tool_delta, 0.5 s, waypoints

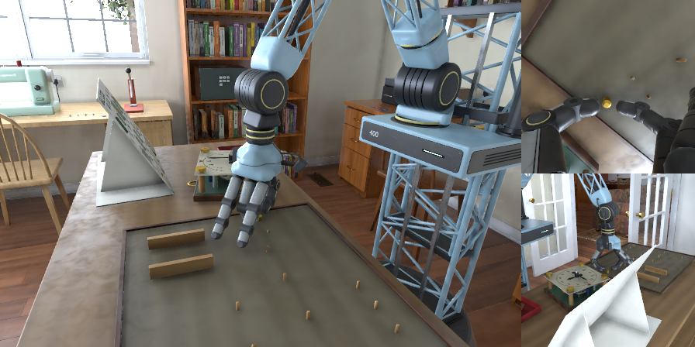R 3 373 663, 0 100 0, -46 0 -89, 23, tips 0 -25 158, 30 124 157, 0 22 160, -30 122 159. Base. Camera 396, 1 38 93, 100 -2 0

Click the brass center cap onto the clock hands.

R500500500500500500487t500506500i500500500m500493500r500502498 B500500500
